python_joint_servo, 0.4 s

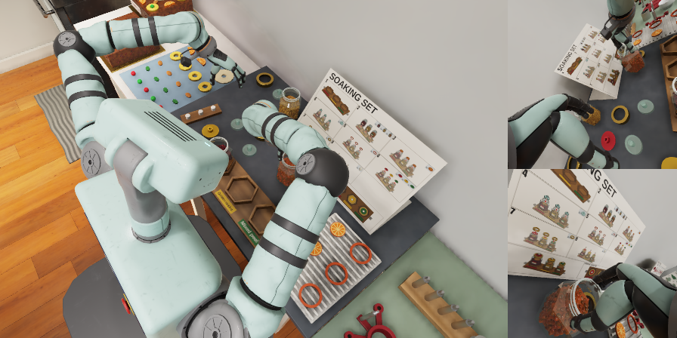R joints 133 14 -107 85 130 -102 166, 479 63 979, 1 0 -100, 71 -70 0, 56, tips 13 7 105, 18 77 107, 3 74 105. L joints -36 112 51 104 142 -63 -7, 458 367 1053, 0 -1 -100, -76 65 0, 75, tips 12 5 104, 18 -83 105, 3 -83 105. Torso joints 207. Base. Camera 65 -283 1745, 33 42 -84, 80 -59 2
right.servo_j([2.321, 0.249, -1.868, 1.488, 2.275, -1.776, 2.904])
right.gripper.move(0.056)
right.move_thumb(0.013, 0.007, 0.105)
right.move_index(0.018, 0.077, 0.107)
right.move_middle(0.003, 0.074, 0.105)
left.servo_j([-0.631, 1.957, 0.892, 1.817, 2.473, -1.093, -0.122])
left.gripper.move(0.075)
left.move_thumb(0.012, 0.005, 0.104)
left.move_index(0.018, -0.083, 0.105)
left.move_middle(0.003, -0.083, 0.105)
torso.move(0.207)
base.move(0.000, 0.000, 0.000)

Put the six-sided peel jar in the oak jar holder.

right.servo_j([2.281, 0.377, -1.777, 1.698, 2.061, -1.724, 2.758])
right.gripper.move(0.041)
right.move_thumb(0.014, 0.033, 0.101)
right.move_index(0.017, 0.067, 0.109)
right.move_middle(0.003, 0.062, 0.104)
left.servo_j([-0.633, 1.958, 0.890, 1.817, 2.473, -1.089, -0.125])
left.move_thumb(0.012, 0.005, 0.105)
left.move_middle(0.003, -0.084, 0.105)
